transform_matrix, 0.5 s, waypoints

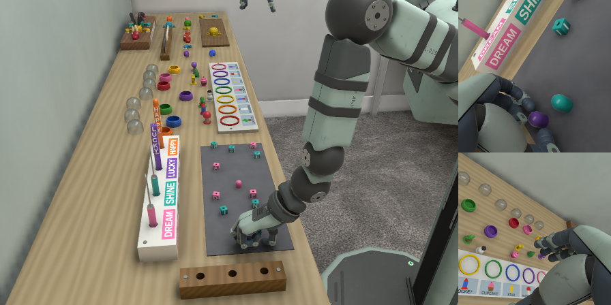R 546 -265 331, 0 0 -100, 97 -26 0, 81, tips 13 -10 103, 18 89 104, 3 90 105, -11 90 102. L 441 370 0, -1 -1 -100, -99 -14 1, 15, tips 14 -20 90, 14 -59 91, 5 -37 63, -8 -33 56. Base. Camera 361 940 600, 19 -82 -54, -98 -22 -1
right matrix: 0.258 0.966 0.000 0.546 0.966 -0.258 -0.002 -0.265 -0.002 0.000 -1.000 0.331; gripper: 0.081; thumb: 0.013 -0.010 0.103; index: 0.018 0.089 0.104; middle: 0.003 0.090 0.105; ring: -0.011 0.090 0.102
left matrix: 0.144 -0.990 -0.006 0.441 -0.990 -0.144 -0.006 0.370 0.005 0.006 -1.000 0.000; gripper: 0.015; thumb: 0.014 -0.020 0.090; index: 0.014 -0.059 0.091; middle: 0.005 -0.037 0.063; ring: -0.008 -0.033 0.056
base: 0.000 0.000 0.000

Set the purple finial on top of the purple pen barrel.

left matrix: 0.143 -0.990 -0.005 0.441 -0.990 -0.143 -0.006 0.370 0.005 0.006 -1.000 0.000; gripper: 0.008; thumb: 0.014 -0.025 0.090; index: 0.014 -0.052 0.091; middle: 0.006 -0.037 0.062; ring: -0.008 -0.033 0.055
